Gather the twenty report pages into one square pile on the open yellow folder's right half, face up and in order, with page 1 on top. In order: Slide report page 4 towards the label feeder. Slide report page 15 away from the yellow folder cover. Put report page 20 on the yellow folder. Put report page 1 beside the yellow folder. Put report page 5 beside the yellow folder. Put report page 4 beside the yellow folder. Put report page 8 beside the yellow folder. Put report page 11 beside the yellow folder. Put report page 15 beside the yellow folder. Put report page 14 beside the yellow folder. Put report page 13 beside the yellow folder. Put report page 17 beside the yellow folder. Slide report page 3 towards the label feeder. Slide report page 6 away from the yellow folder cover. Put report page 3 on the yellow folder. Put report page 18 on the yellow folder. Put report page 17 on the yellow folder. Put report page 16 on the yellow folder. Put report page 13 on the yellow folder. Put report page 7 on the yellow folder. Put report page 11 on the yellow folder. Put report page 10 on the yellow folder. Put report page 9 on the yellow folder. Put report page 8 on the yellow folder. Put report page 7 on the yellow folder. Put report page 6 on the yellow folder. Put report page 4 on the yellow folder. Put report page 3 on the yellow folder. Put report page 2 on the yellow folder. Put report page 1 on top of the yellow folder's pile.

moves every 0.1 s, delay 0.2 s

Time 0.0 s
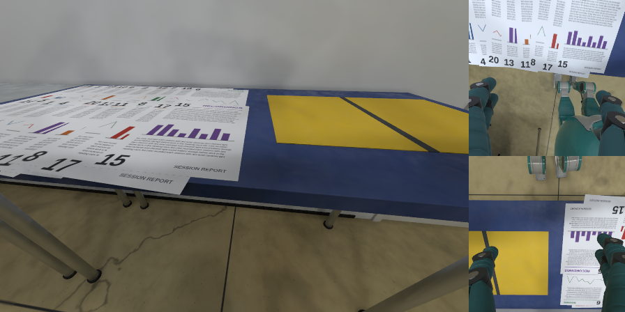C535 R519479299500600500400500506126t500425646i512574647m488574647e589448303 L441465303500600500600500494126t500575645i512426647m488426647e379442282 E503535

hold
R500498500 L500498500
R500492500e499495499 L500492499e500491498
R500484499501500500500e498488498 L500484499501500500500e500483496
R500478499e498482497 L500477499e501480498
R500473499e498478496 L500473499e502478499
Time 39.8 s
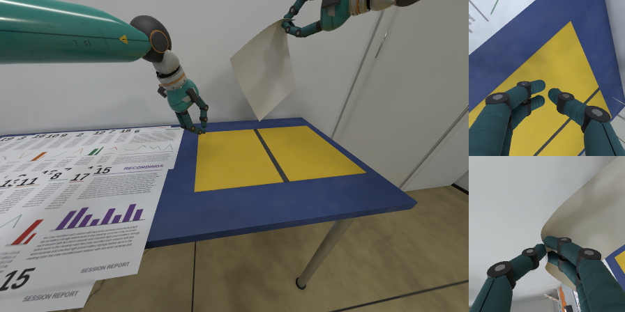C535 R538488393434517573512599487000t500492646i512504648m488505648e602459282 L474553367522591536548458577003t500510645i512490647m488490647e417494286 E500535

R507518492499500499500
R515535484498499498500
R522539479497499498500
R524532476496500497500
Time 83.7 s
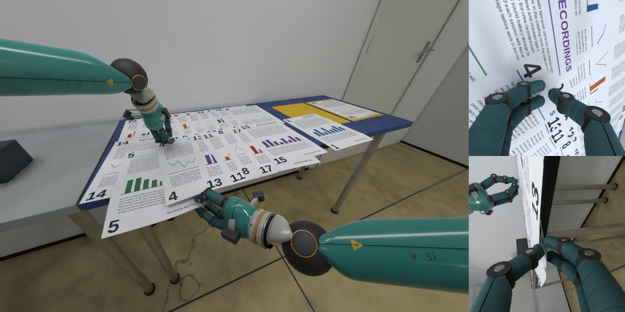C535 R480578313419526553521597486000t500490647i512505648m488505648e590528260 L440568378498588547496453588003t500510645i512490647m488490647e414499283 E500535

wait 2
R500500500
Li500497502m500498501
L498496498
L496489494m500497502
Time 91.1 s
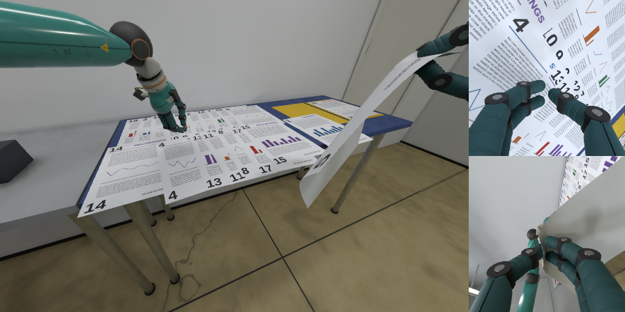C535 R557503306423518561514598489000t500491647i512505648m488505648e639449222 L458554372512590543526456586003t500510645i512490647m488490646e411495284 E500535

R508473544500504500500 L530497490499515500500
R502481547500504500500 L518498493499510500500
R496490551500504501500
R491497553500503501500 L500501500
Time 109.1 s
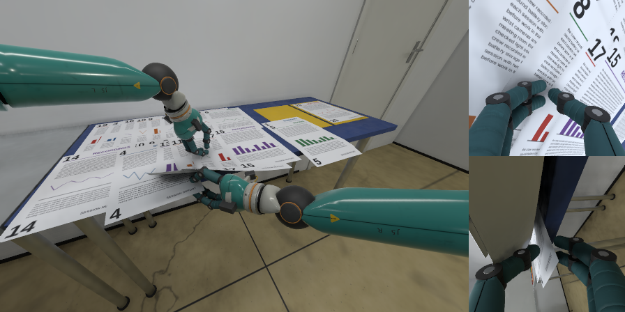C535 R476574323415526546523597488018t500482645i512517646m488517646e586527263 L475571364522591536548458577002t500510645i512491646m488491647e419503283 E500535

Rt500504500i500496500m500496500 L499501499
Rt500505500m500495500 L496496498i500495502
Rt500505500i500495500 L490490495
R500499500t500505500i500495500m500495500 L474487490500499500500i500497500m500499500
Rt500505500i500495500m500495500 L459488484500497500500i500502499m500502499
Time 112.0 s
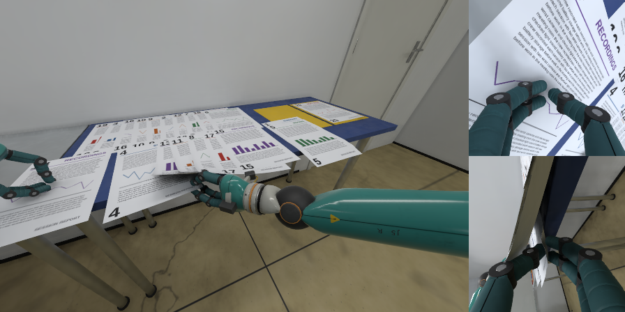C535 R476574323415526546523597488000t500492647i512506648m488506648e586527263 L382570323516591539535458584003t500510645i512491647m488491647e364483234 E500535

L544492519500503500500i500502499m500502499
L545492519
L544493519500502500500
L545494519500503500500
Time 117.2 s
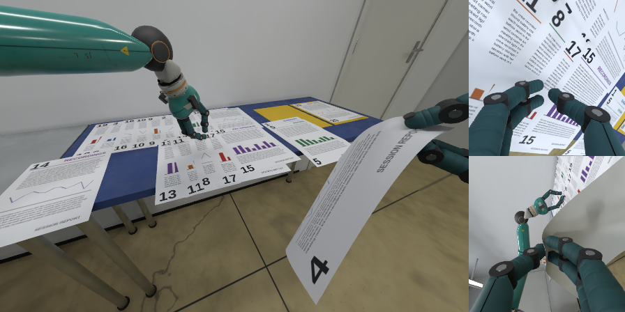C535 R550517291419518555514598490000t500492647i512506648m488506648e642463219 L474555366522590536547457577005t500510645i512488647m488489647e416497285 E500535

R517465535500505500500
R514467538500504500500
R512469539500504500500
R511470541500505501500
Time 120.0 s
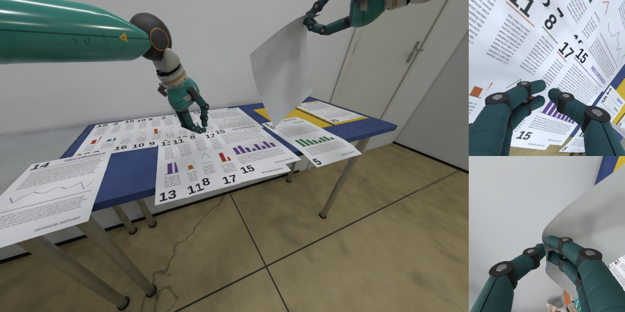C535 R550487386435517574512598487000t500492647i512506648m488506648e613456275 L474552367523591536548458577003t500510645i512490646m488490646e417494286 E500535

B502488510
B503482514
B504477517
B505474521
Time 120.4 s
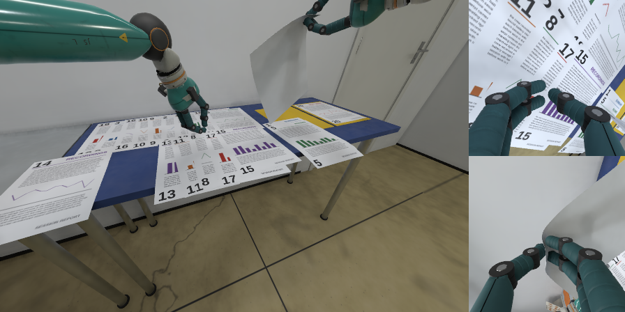C535 R550487386435518574512598487000t500492647i512506648m488506648e612456274 L474552367523591536548458577003t500510645i512490646m488490646e416494286 E500535

B506470525
B506467527
B506466527
B506465528
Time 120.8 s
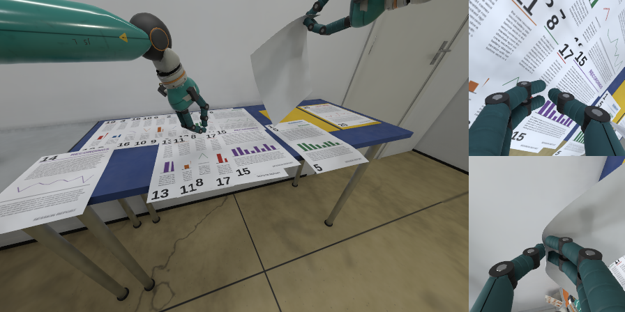C535 R550487386435518574512598487000t500492647i512506648m488506648e612456273 L474552367523591536548458577003t500510645i512490646m488490646e416494287 E500535

B507465528
B506468526
B506470524
B505473522
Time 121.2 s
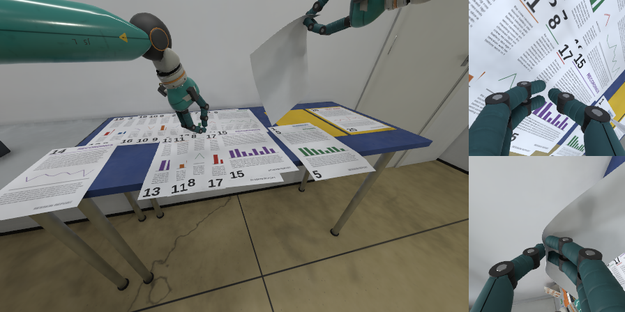C535 R550487386435517574512598487000t500492647i512506648m488506648e611456273 L474552367523591536548458577003t500510645i512490646m488490646e415494287 E500535

B504477518
B503483514
B502488510
B501493506
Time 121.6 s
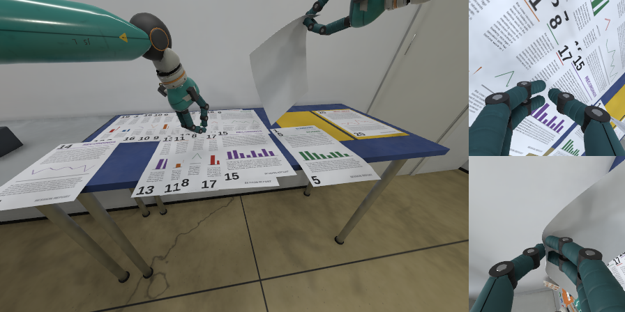C535 R550487386435517574512598487000t500492647i512506648m488506648e612456274 L474552367522591536548458577003t500510645i512490646m488490646e416494286 E500535

hold
hold
hold
hold
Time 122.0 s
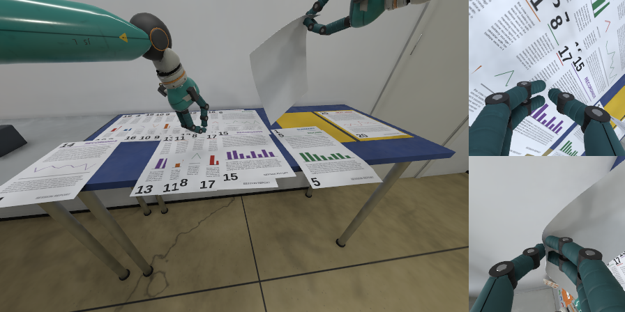C535 R550487386435517574512598487000t500492647i512506648m488506648e612456275 L474552367522591536548458577003t500510645i512490646m488490646e417494286 E500535

R509517491499500500500
R518534481498501499500
R524538475497501498500
R525533472496500496500
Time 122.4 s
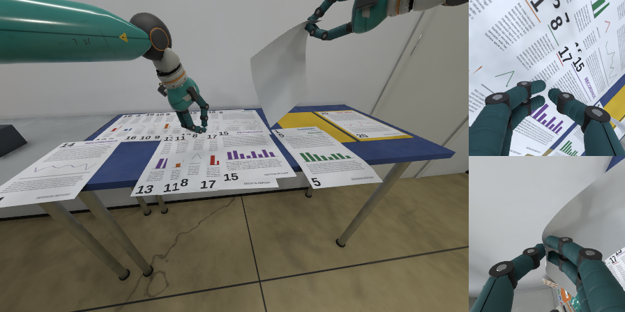C535 R553493383436519574512598486000t500492647i512506648m488506648e614458273 L474552367523591536548458577003t500510645i512490646m488490646e417494286 E500535

R526531471495499495500
R526531471494499495500
R527531471494500495500
R527531471494500495500
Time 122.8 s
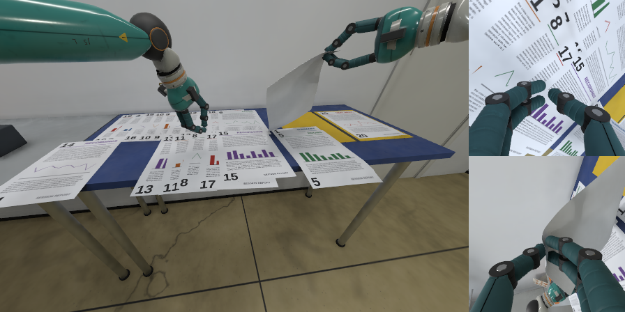C535 R564507371437527573518596480000t500492647i512506648m488506648e623461265 L474552367523591536548458577003t500510645i512490646m488490646e417494286 E500535

R526531471494500495500
R525531472494500495500
R525534473494500495500
R524536474494499495500
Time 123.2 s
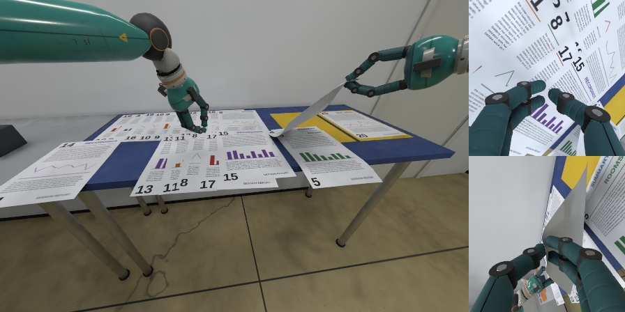C535 R576521358440538570525592471000t500492647i512506648m488506648e629460256 L474552367523591536548458577003t500510645i512490646m488490646e417494286 E500535

R523537476494499495500
R522538478494500495500
R520539480493500494500
R518541482493500494500
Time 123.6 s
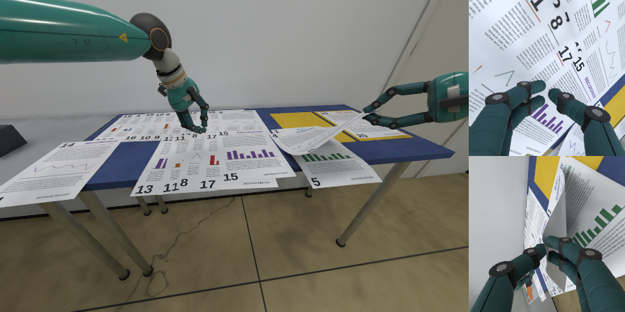C535 R586538347443549566532587463000t500492647i512506648m488506648e632461251 L474552367523591536548458577003t500510645i512490646m488490646e417494286 E500535

R515541485493500494500
R514539487493500494500e494507511
R512534490493500494500e493506513
R509528492495500495500e494507510
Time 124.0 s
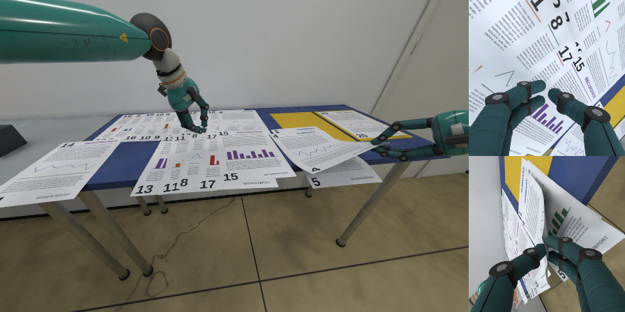C535 R594556339448560560539580454000t500493647i512506648m488506648e631465252 L474552367522591536548458577003t500510645i512490646m488490646e417494286 E500535

R505517495497500497500
R502505499
hold
hold
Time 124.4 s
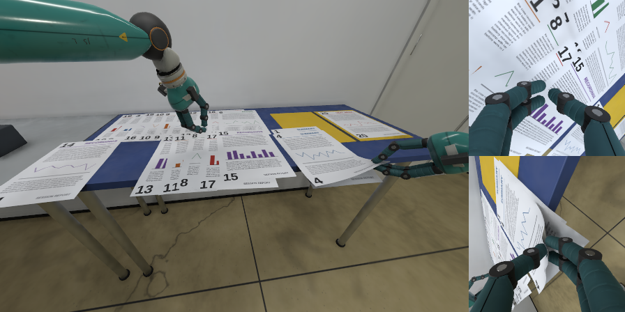C535 R598566336451567556544574450000t500493647i512506648m488506648e629468256 L474552367523591536548458577003t500510645i512490646m488490646e417494286 E500535

R500499500
hold
R496489503502501502500
R490469509505501505500
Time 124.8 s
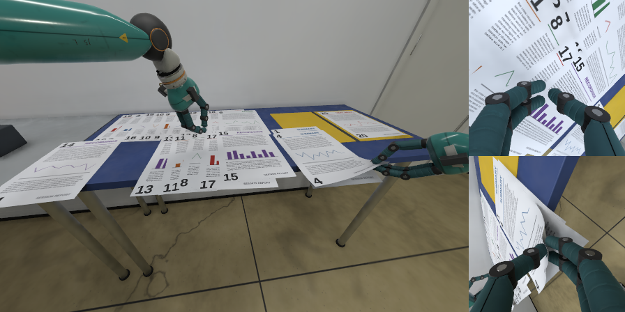C535 R598566336451567556544574450000t500493647i512506648m488506648e629468257 L474552367523591536548458577003t500510645i512490646m488490646e417494286 E500535

R485456514508500506500
R483453516508499507500
R481455518508499507500
R479457520507500506500
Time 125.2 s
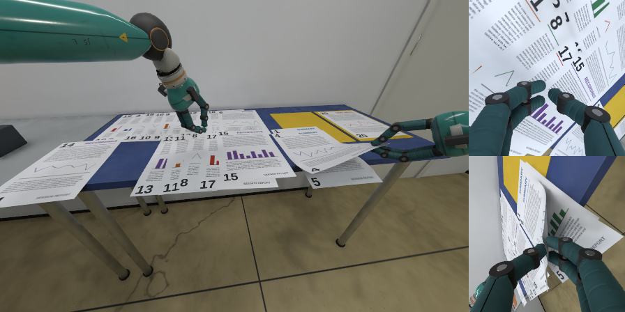C535 R593552340447558562538581456000t500493647i512506648m488506648e631464254 L474552367523591536548458577003t500510645i512490646m488490646e417494286 E500535

R479459522507500506500
R477460524507500506500
R475462526507500506500
R474465528506500506500
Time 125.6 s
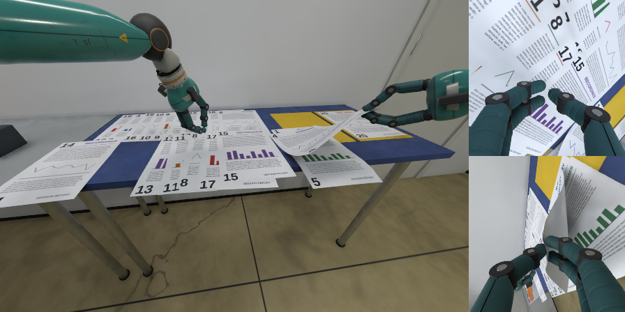C535 R584532350442546567530589465000t500493647i512506648m488506648e631459253 L474552367523591536548458577003t500510645i512490646m488490646e417494286 E500535

R474466530506500505500
R473467530506500505500
R472468530506500505500
R472469530506500506500
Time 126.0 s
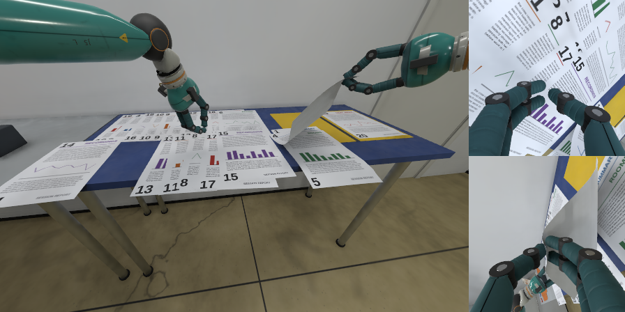C535 R572516362439535571523594474000t500493647i512506648m488506648e627457258 L474552367522591536548458577003t500510645i512490646m488490646e417494286 E500535

R473468530506500506500
R474467530506500505500
R477466526505501504500
R483466520503501502500
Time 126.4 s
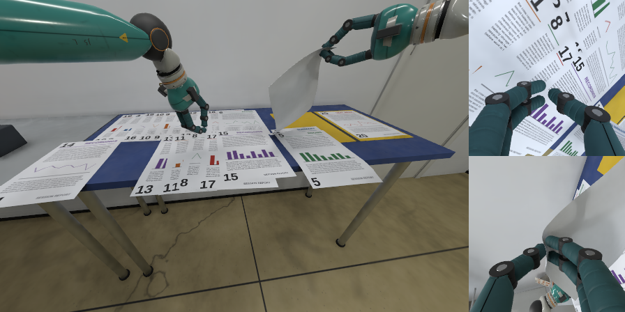C535 R559502376436523573515597482000t500493647i512506648m488506648e620458267 L474552367522591536548458577003t500510645i512490646m488490646e417494286 E500535

R490472513502501501500
R497482508
R501493505500501500500
R503498504500502500500
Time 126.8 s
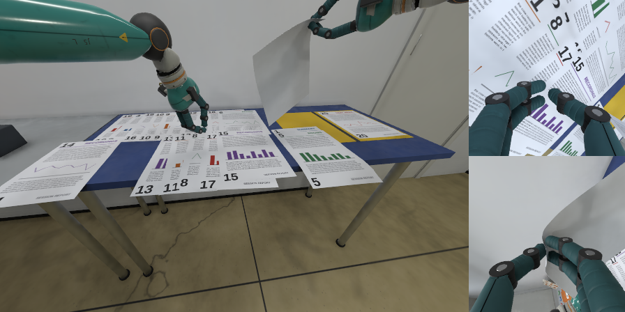C535 R553489384436518575512598487000t500493647i512506648m488506648e614454273 L474552367522591536548458577003t500510645i512490646m488490646e417494286 E500535

R505506501
R507515498500501500500
R511524492499501499500
R516531484498501498500
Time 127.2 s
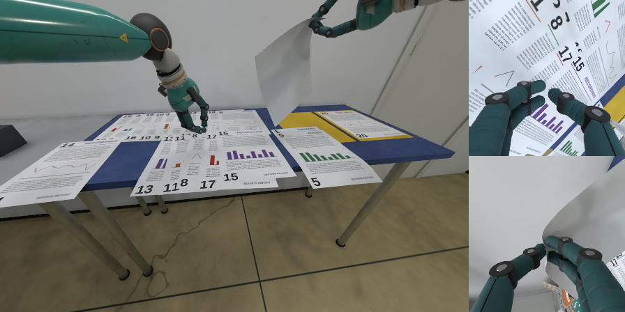C535 R554490385438518576511598486000t500493647i512506648m488506648e614454273 L474552367523591536548458577003t500510645i512490646m488490646e417494286 E500535

R522533477496500497500
R526534472495500496500
R527532469494500495500
R527532469493500495500
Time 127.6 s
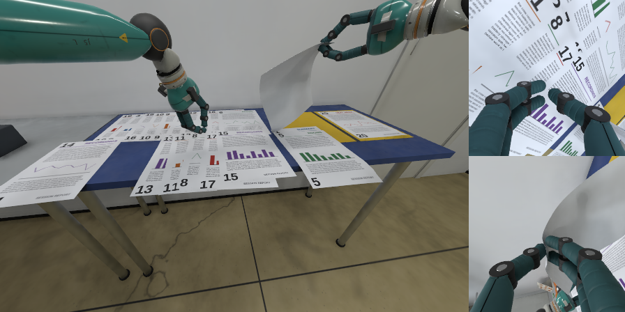C535 R562503377439524576515597482000t500493647i512506648m488506648e619459269 L474552367523591536548458577003t500510645i512490646m488490646e417494286 E500535

R527532470493499495500e514500481
R527534470494499495500e513501482
R527534470494500495500e511500483
R525534471494500495500
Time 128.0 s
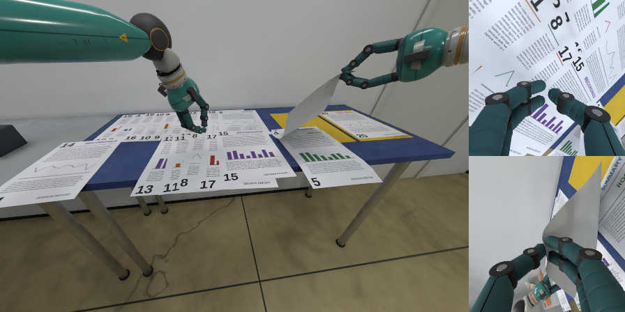C535 R575518363441535573522594472000t500493647i512506648m488506648e626459260 L474552367523591536548458577003t500510645i512490646m488490646e417494286 E500535

R524535473494500495500
R523540474493500495500
R521541476493500494500
R519542478492499494500
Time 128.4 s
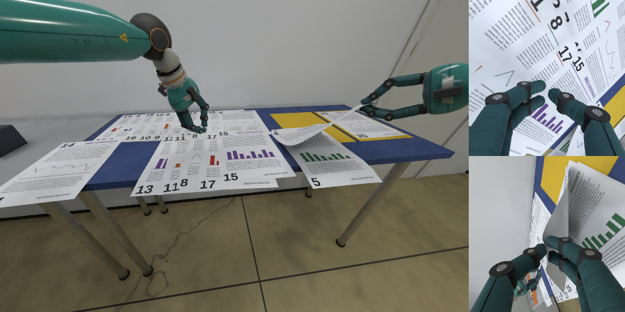C535 R586534350444546569529589464000t500493647i512506648m488506648e631460253 L474552367523591536548458577003t500510645i512490646m488490646e417494286 E500535

R517543481492499494500
R515542484493500494500
R512539486493501494500
R510534488493500494500
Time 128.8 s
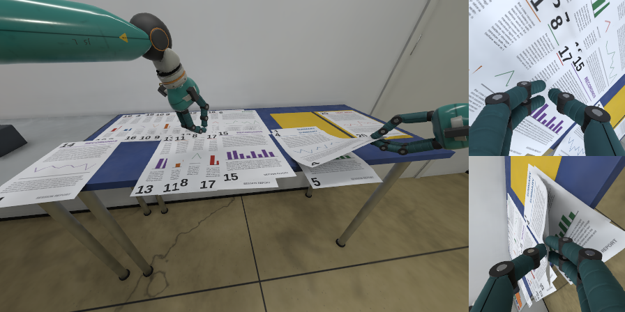C535 R594553341449559563537581455000t500493647i512506648m488506648e631463253 L474552367523591536548458577003t500510645i512490646m488490646e417494286 E500535

R507524492495500496500
R502510497
hold
R500500500
